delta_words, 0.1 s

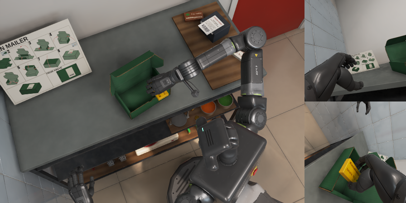R -22 1196 608, -25 88 40, -84 0 -54, 49, tips 15 14 124, 20 78 126, 5 78 125, -12 72 121, -28 74 109. L -317 1202 225, -8 49 87, 42 81 -42, 60, tips 15 -10 125, 21 -84 125, 4 -84 125, -12 -85 121, -28 -87 109. Base. Camera 2191, -4 91 41, 100 4 0

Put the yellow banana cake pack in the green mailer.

R left 21 down 4 near 10 ccw 2 close 15t501510499i500494499m500494499r500500500l500500500 L left 1 down 1 close 1t500500500i500500500m500500500r500500500l500500500 B500500500
